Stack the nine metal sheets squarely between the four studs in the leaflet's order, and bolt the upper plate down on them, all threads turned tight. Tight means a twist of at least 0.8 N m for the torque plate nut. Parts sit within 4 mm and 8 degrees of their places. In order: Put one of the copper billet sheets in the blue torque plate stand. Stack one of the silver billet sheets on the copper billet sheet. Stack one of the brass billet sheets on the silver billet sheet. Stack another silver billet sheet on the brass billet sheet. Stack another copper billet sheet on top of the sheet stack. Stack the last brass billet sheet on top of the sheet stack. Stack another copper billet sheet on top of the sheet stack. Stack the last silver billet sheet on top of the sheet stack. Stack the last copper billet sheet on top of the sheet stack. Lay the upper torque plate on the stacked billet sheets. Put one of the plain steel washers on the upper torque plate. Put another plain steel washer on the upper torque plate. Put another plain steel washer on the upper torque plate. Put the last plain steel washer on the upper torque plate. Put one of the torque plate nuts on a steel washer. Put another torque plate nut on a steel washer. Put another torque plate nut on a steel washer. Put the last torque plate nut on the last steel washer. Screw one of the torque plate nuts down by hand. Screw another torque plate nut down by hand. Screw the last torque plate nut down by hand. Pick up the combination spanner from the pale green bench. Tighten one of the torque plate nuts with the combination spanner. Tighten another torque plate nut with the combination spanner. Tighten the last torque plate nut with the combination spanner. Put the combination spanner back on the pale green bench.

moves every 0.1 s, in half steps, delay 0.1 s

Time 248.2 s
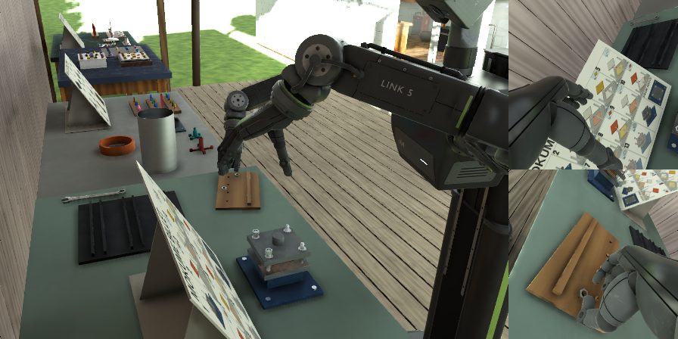C525 R487648567499600500493500400011t514523590i514556591m505537562r491534555l482533550e553586615 L501577417500600500598500480081t513510603i518411604m503410605r489410602l476412586e590552381

hold
R503498497
hold
R503498497
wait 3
R502510499500502500500
R502522499499504498500
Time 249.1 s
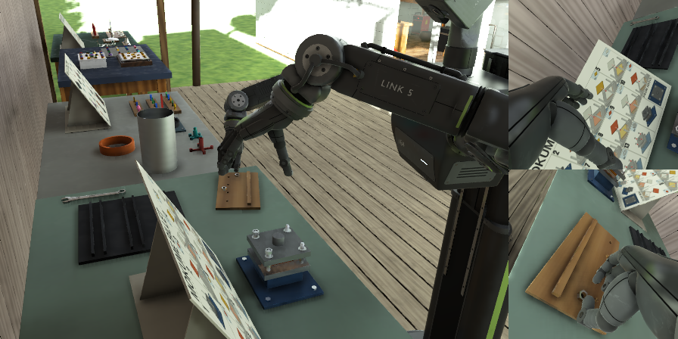C525 R487648566499600500493500400011t514523590i514556591m505537562r491534555l482533550e553586615 L501577417500600500598500480081t513510603i518411604m503410605r489410602l476412586e590552381

R502532499
R502532499500504500500
R502522499
hold
hold
